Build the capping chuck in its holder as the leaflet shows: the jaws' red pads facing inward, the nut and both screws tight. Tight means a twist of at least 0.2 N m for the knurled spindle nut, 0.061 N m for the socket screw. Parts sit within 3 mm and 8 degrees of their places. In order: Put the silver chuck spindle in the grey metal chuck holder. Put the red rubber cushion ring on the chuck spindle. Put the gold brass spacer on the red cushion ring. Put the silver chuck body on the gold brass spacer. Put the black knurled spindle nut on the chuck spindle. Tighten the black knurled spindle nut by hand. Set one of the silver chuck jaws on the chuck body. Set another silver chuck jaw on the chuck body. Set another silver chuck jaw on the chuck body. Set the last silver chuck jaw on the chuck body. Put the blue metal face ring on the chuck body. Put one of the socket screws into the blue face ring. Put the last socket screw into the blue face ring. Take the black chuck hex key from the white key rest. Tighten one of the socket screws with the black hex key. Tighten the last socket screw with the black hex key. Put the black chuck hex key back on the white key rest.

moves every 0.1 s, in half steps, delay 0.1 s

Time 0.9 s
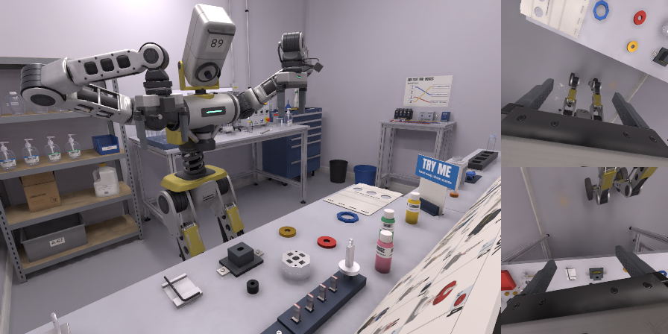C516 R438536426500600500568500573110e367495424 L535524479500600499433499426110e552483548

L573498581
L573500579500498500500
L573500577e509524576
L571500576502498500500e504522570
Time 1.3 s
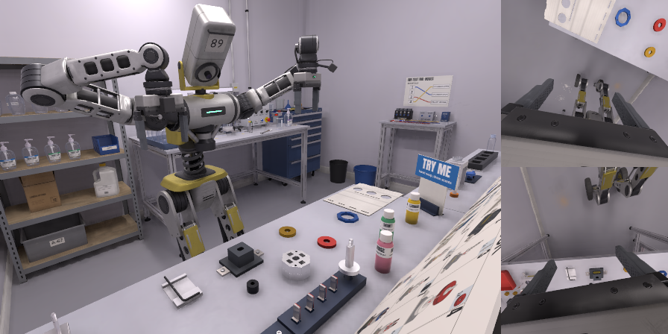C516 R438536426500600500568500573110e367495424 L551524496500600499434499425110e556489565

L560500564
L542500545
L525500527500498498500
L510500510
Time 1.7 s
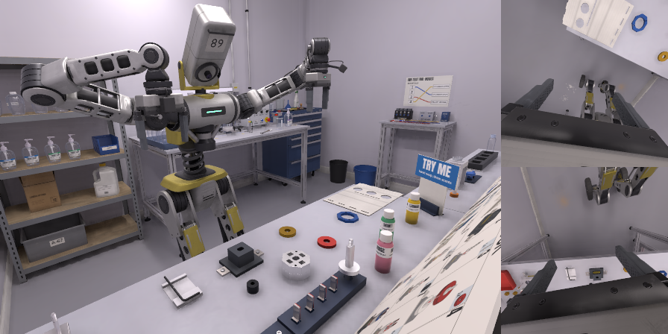C516 R438536426500600500568500573110e367495424 L561524507500600500435500424110e556493574

hold
hold
hold
B502500495
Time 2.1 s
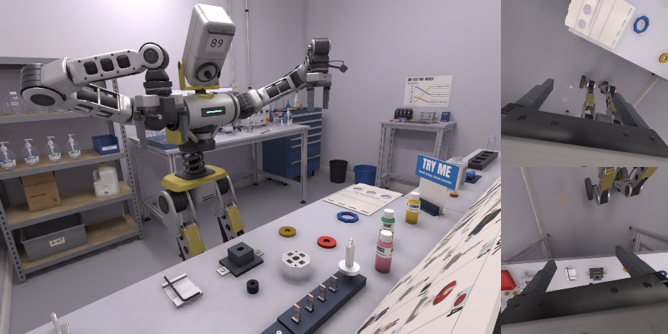C516 R438536426500600500568500573110e367495424 L561524507500600500435500424110e556493575

B507500481
B514500463
B520499448
R498502498 L500502496 B523499440
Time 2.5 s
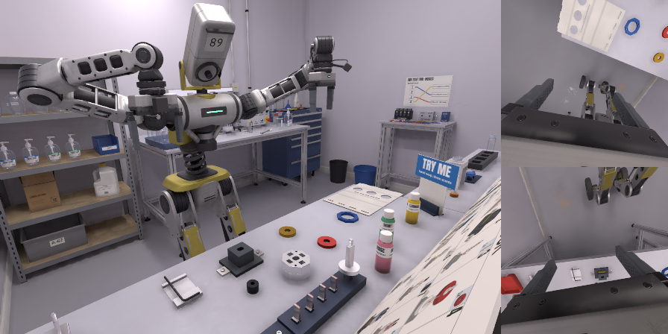C516 R433536424500600500574500567110e364495427 L562523495500600500429500429110e561493566

L498500496 B524498437
B522499441
B518499451
B512499466
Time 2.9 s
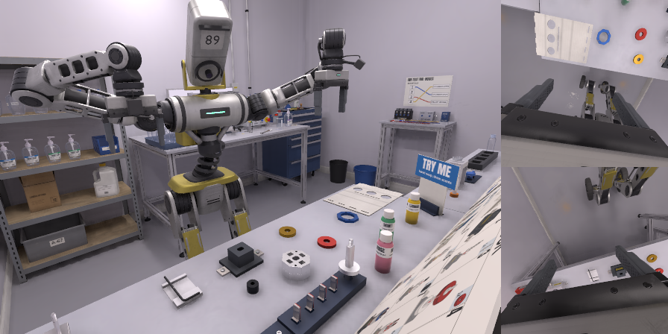C516 R420536419500600500586500552110e352495437 L560524463500600500417500445110e574493530

R502498502 L502500504 B506500484
L502500504 B508500496
B519500500
B534500498
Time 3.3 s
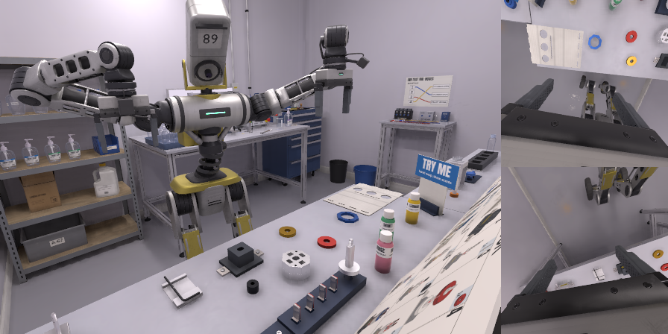C516 R420535417500600500587500549110e352495436 L561523457500600499415500447110e577493522

B547500496
B555500495
B556500496
L500500500 B552500496
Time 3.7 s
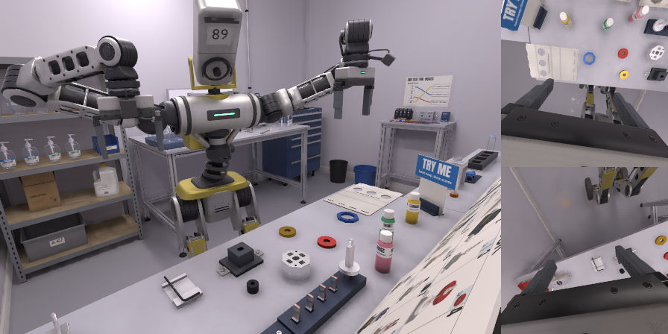C516 R430536397500600500588500548110e362495418 L571524435500600500414500448110e588493501

R500500500 B542500497
B529500497
B513500499
hold
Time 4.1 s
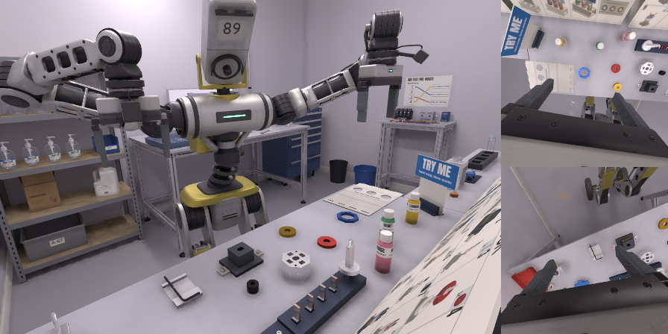C516 R436536384500600501588500547110e368495406 L578524422500600500414500449110e594493488

hold
hold
hold
hold
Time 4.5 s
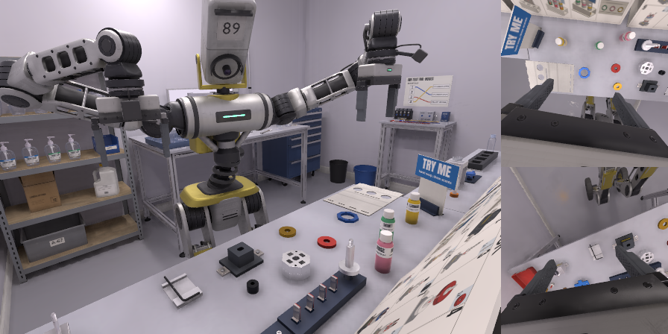C516 R435536386500600500588500547110e368495407 L577524423500600500414500449110e594493489

hold
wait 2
R498502498500504498500
R498504494502510496500
R496506490502514494500e492516502
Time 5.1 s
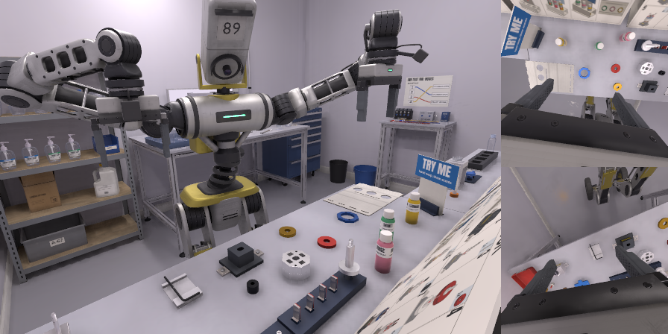C516 R435536385501600501589499545110e367496406 L577524423500600500414500449110e594493489

R496510488502518492500e490522504
R494512488504522490500e488530504
R497516484506526488500e486538502
R499520482506528486500e490544498
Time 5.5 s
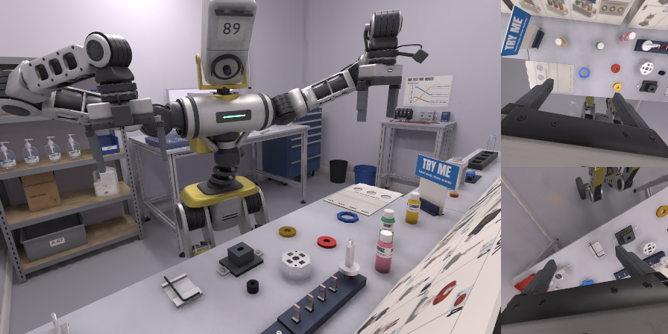C516 R434538383508600503594492532110e365503407 L577524423500600500414500449110e594493489

R503524480508530486500e490552494
R507528480513532484500e494554492
R513532480515532484500e498556488
R523534481514532486500e507560480
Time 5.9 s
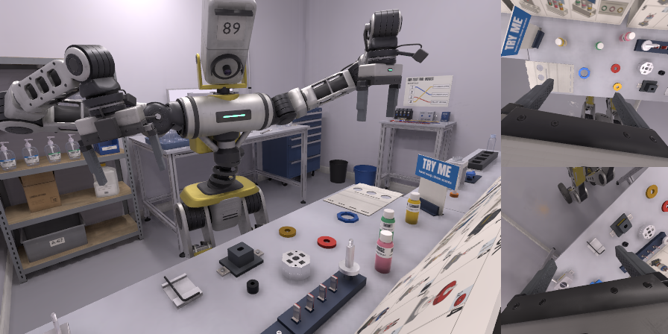C516 R435544378520598508598479508110e363514405 L577524423500600500414500449110e594493489

R531538483516530489500e513562470
R539540483518528491500e521560467
R549538486518526493500e529556463
R558536490518522495500e539552457
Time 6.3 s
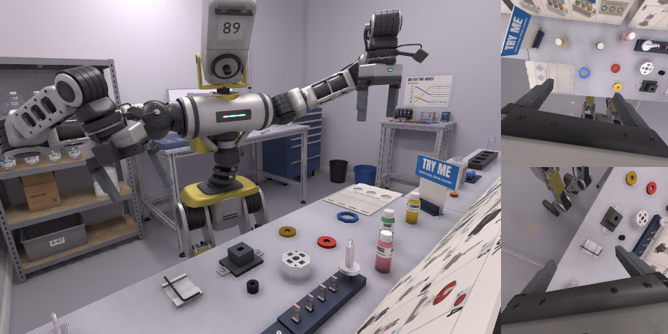C516 R441551375529595514595473486110e366524401 L577524423500600500414500449110e594493489

R566536494516518499500e544544455
R572534496514516502500e554532450
R574530500512514506500e558524450
R574526504510512508500e560514452
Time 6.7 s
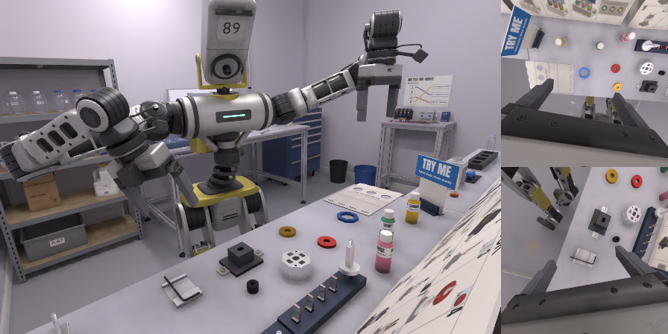C516 R457560373532592522591476467110e379536387 L577524423500600500414500449110e594493489

R572524506506510512500e566504452
R570522506502510514500e568494454
R564518508497508516500e567484458
R556516508493508518500e561480464
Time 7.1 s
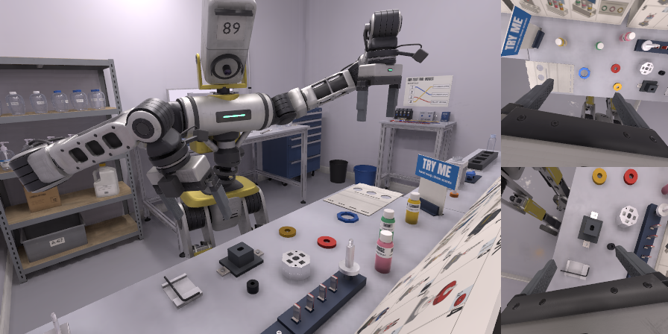C516 R473565375525594523590486459110e394535377 L577524423500600500414500449110e594493489

R550516506491508518500e563472468
R544514501489508518500e555472474
R536510499487508516500e551470480
R528508497485506516500e545466483
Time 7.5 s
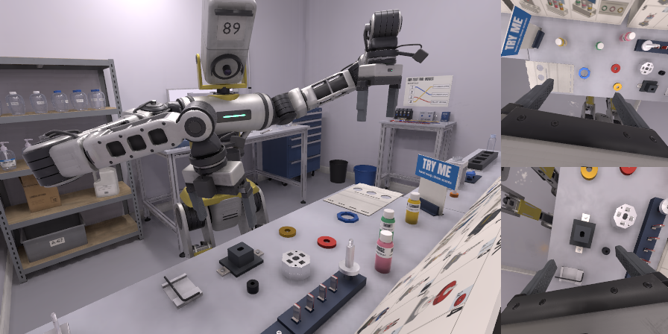C516 R482568376514598516589495455110e404530372 L577524423500600500414500449110e594493489

R522508497486506514500e538466487
R518506495486506512500e532474491
R512502494488506510500e528476493
R508502494490504506500e520480495
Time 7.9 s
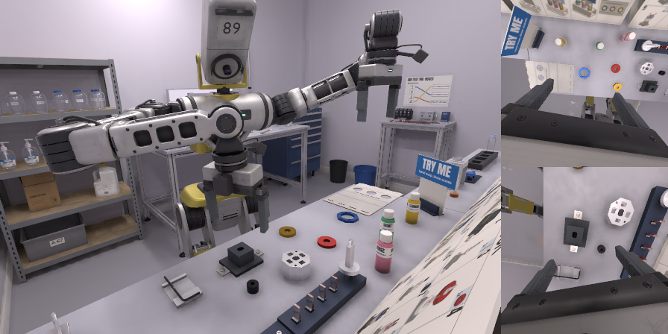C516 R488570374503600504587500451110e415522369 L577523423500600500414500449110e594493489

R506502496494502504500e512488498
hold
hold
R500500500500500500500
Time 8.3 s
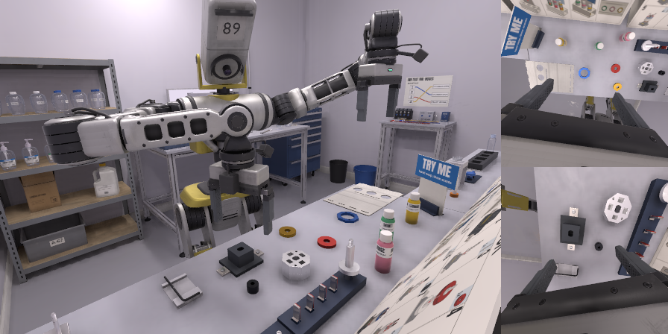C516 R489570374500600500586500449110e417520369 L577524423500600500414500449110e594493489

hold
hold
R516498497500504500460
R534496491500506500460
R561494486500512500460
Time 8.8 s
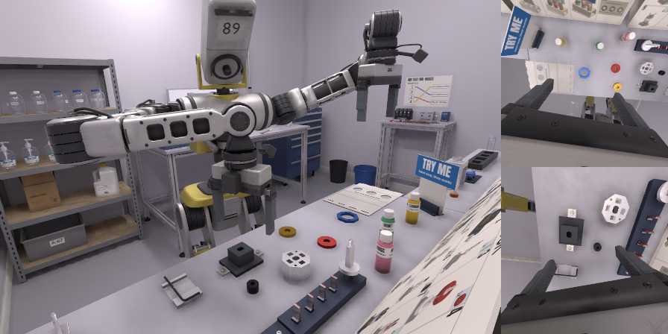C516 R492570373500600500585500447110e420520368 L577524423500600500414500449110e594493489

R581492483500516500500
R593492481498518500500
R597490479498518500500
R597490479498518500460
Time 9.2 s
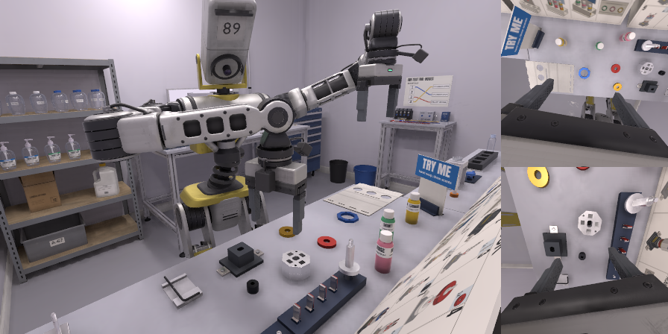C516 R511568369499600500577501437070e439519369 L577524423500600500414500449110e594493489

R597490479498520498466
R597490479498520498500
R595490479500518500500
R585498481500516500500
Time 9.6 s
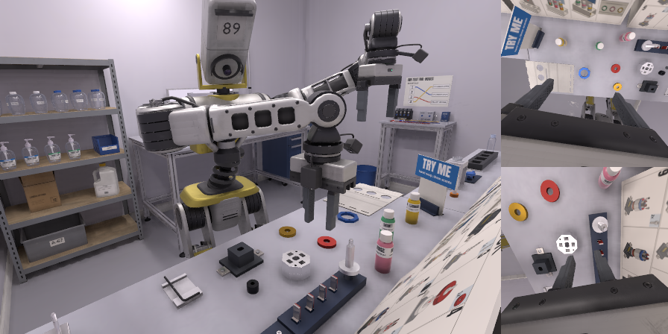C516 R532566365499600501568501426036e461517377 L577524423500600500414500449110e594493489

R569504484498512498500
R542510489498508498500
R518514495
R506512496
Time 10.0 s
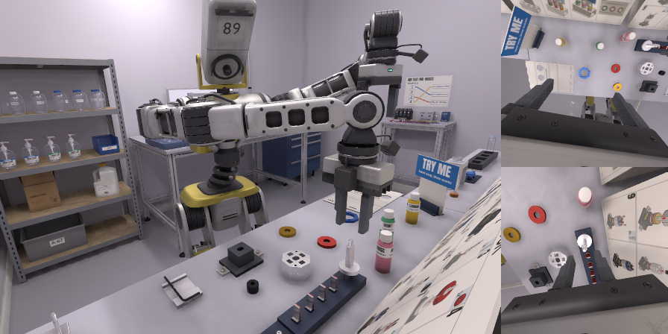C516 R542568362499600501563501422036e473517384 L577524423500600500414500449110e594493489

R502506498
R500502498498500500500
hold
hold
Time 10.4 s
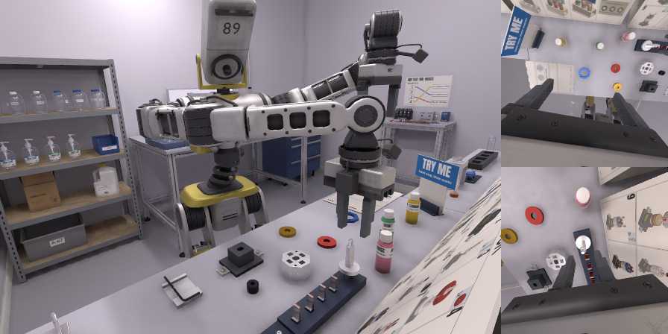C516 R542569362500600500563500422036e474518384 L577524423500600500414500449110e594493489

R500500500
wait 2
R500508502
R500518502
R498534502
R498544502
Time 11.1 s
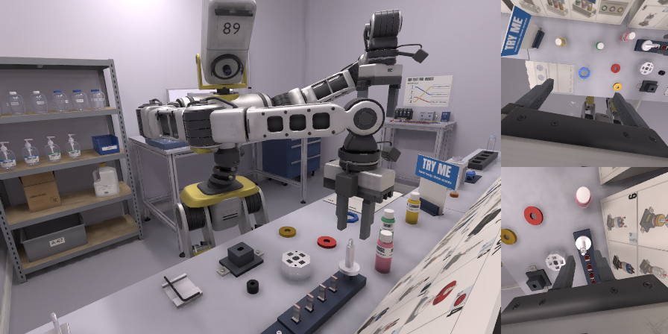C516 R542571362500600500563500422036e473520384 L577524423500600500414500449110e594493489

R498548502
R500544502500498500500
R500532502
R500522502
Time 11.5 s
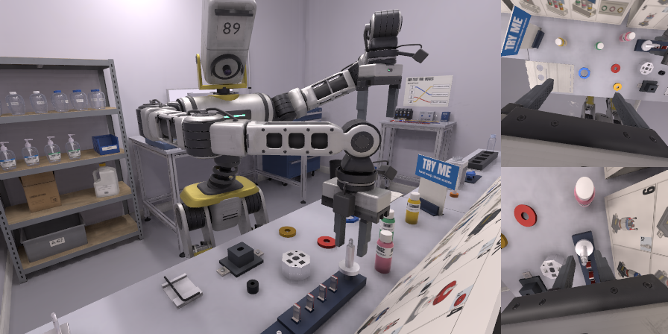C516 R542581363499600500563500422036e473525384 L577524423500600500414500449110e594493489

R500510500
R500504500
hold
R500500500500500500464
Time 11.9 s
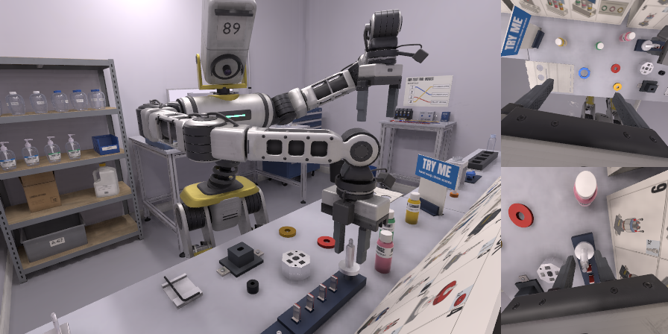C516 R542583363500600500563500423036e473525384 L577524423500600500414500449110e594493489

R500500500
hold
hold
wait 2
R500490500
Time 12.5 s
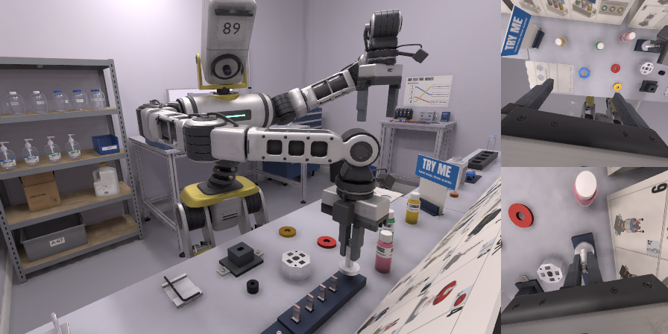C516 R542583363500600500563500422011e473525384 L577524423500600500414500449110e594493489

R498476500
R492452502
R480438507
R451448516
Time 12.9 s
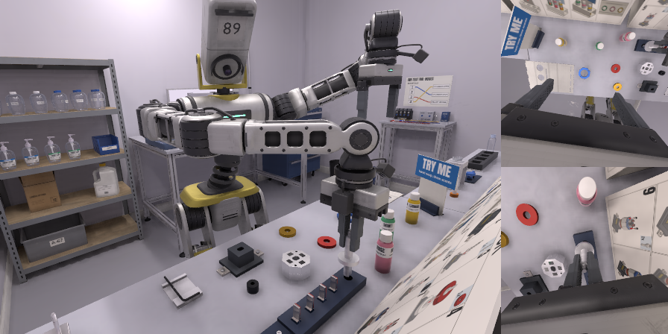C516 R539575364500600499563500423011e469521381 L577524423500600500414500449110e594493489

R425470527
R405486533
R399492535502502500500
R397496537
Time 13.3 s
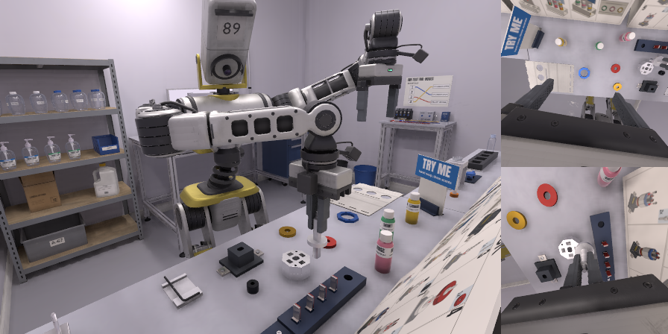C516 R521570370500600499563499422011e449519371 L577524423500600500414500449110e594493489

R397498539
R395498536
R397498537
R403500535
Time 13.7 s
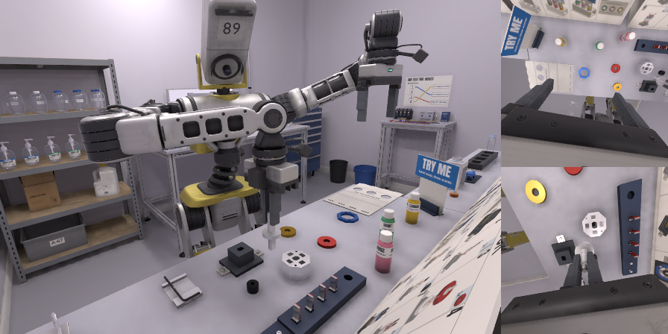C516 R498570378500600499563499422011e427520368 L577524423500600500414500449110e594493489

R415506531
R441512522
R470516511
R490512504
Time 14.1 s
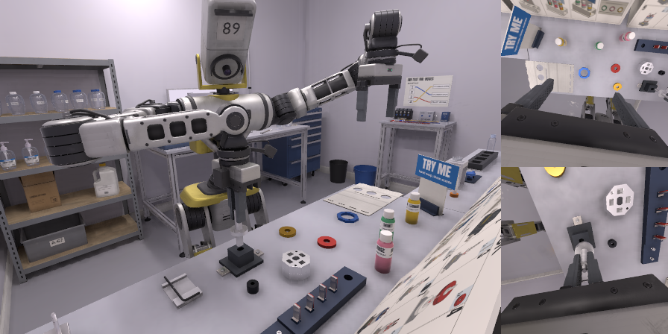C516 R485572383500600500563500422011e415522369 L577524423500600500414500449110e594493489

hold
R498500500
hold
hold
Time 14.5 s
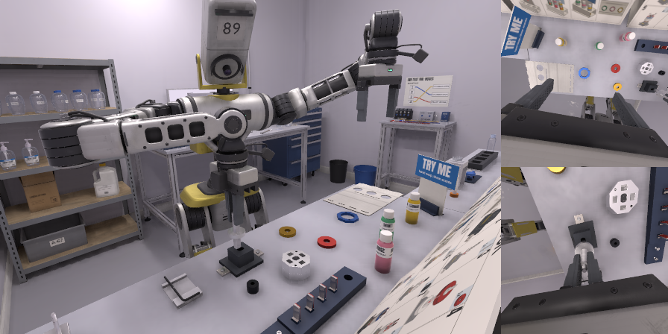C516 R485573383500600500563500422011e414522369 L577524423500600500414500449110e594493489

hold
R502500502
hold
R504500504
R506502506
R506504506
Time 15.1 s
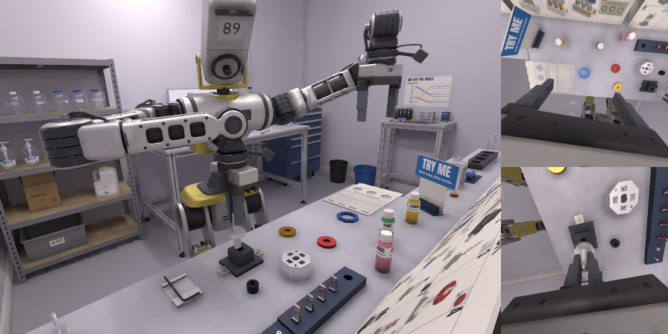C516 R485573383500600500563500422011e415522369 L577524423500600500414500449110e594493489

R506504504
R504506504
R502508502
R500508500
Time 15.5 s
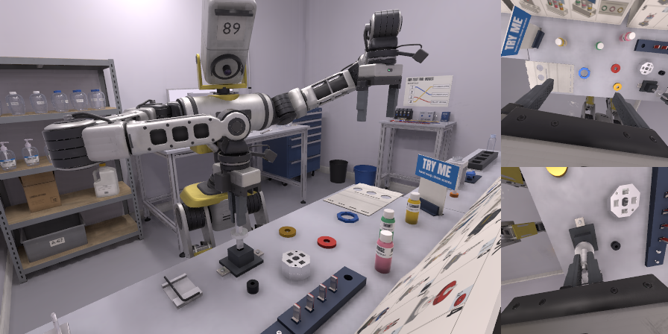C516 R486574385500600500563500422011e416523369 L577524423500600500414500449110e594493489

R500508500
R500510500
R500510500
R500510500
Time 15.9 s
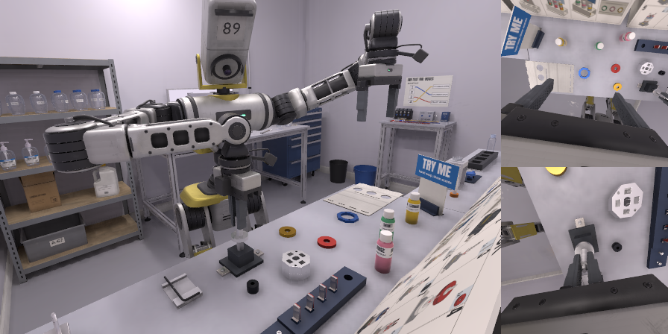C516 R486576385500600500563500422011e416524369 L577524423500600500414500449110e594493489

R500510500e500498500
R498510500
R500508500
R500508500
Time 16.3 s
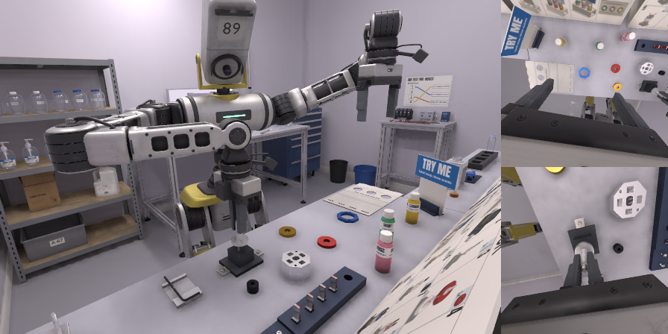C516 R486579384500600500563500422011e416524369 L577524423500600500414500449110e594493489

R500510500
R500510500
R500508500
R500506500
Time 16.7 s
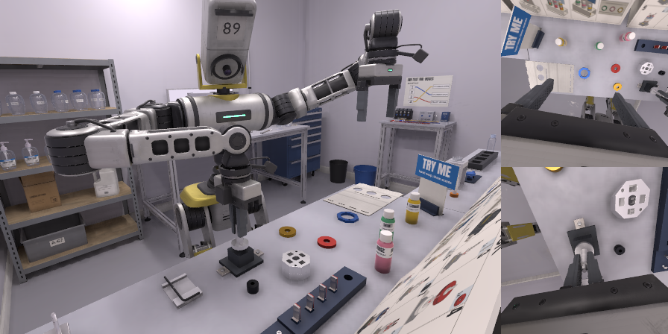C516 R486581384500600500563500422011e416525369 L577524423500600500414500449110e594493489

R500506500
hold
hold
R500502500500500500519 L518508497500494500500
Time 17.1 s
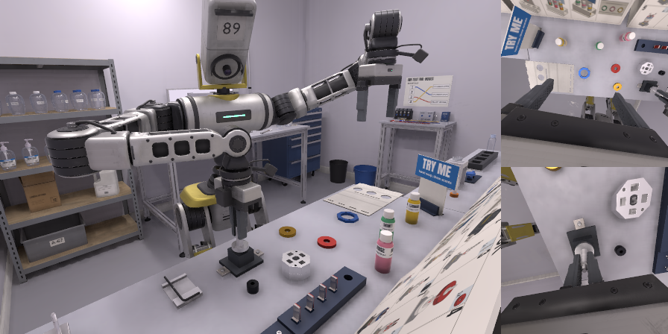C516 R486582384500600500563500422011e416526369 L577524423500600500414500449110e594493489

R500500500 L540516493500484500500
R500492500 L568526488500474500500
R500478500 L587534485500468500500
R502454500 L582534487500468500500
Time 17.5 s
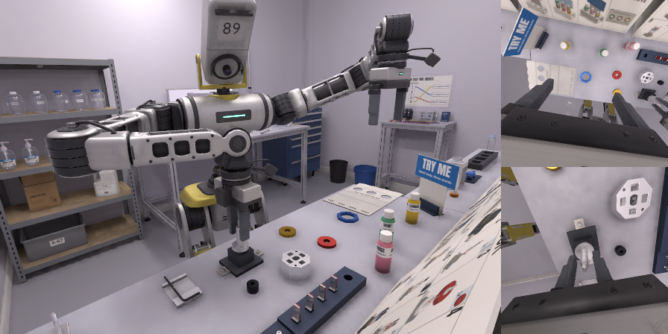C516 R486581384500600500563500422030e416525369 L588528421500600500422500437110e595497489

R508434502 L566526488500474500500
R530440509500502500500 L538514493500486500500
R553462516500504500500 L514506498
R575492523500506500500 L504502500500498498500
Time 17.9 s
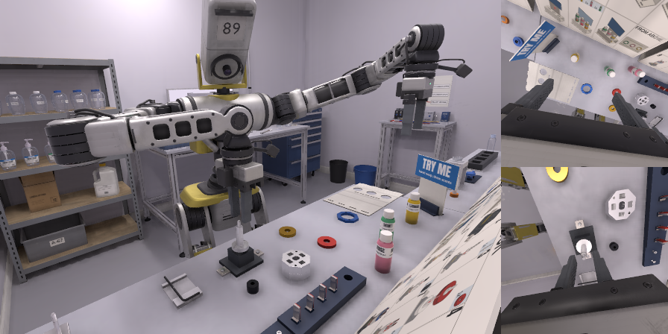C516 R491569386500600500562500421030e423520368 L600532419499600500433500426110e596498488

R589516525500506500540 L500500500
R593534527500506500500
R593542527
R591546527500504498500
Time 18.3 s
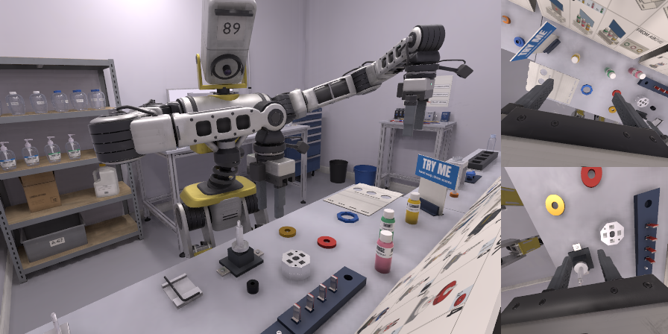C516 R510573391499600500558500419070e444522370 L600533419500600500433500426110e596498488

R591546525500506498500
R591548525500506498500
R589548525500506500500
R581546523
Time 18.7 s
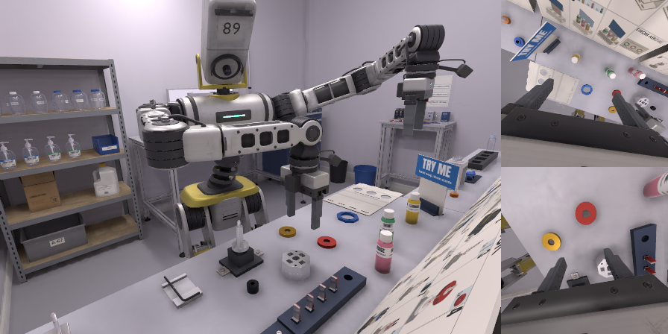C516 R527582396499600500555500417070e458526375 L600533419500600500433500426110e596498488

R567544518498504498500
R544538511
R520528505
R506518500500500498500
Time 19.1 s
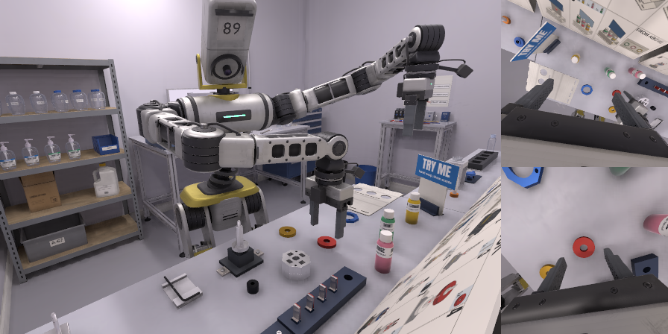C516 R542592400499600500553500415070e472531384 L600533419500600500433500426110e596498488

hold
hold
hold
hold
R500506500
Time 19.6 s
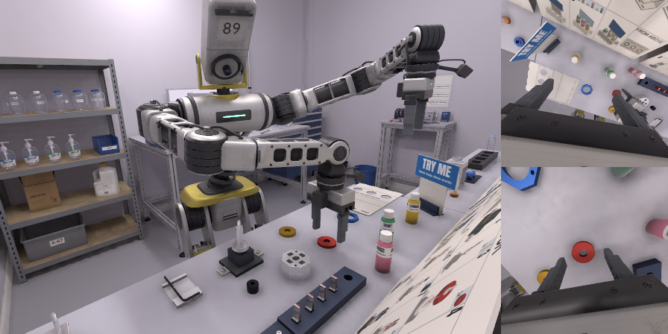C516 R542593400500600500553500415070e472532384 L600533419500600500433500426110e596498488

R498514500
R498522502
R498526502
R498524502
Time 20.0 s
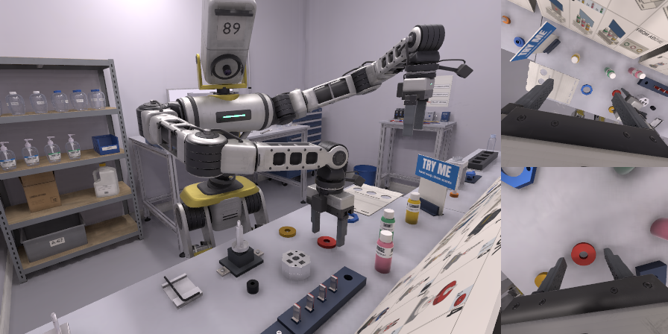C516 R542597401500600500553500415070e472534384 L600533419500600500433500426110e596498488

R500516500
R500508500
R500504502
hold
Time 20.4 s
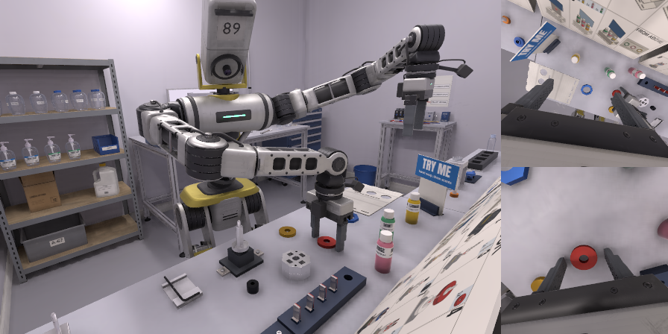C516 R542600401500600500553500415070e472535385 L600533419500600500433500426110e596498488

hold
R500500500500500500473
hold
hold
hold
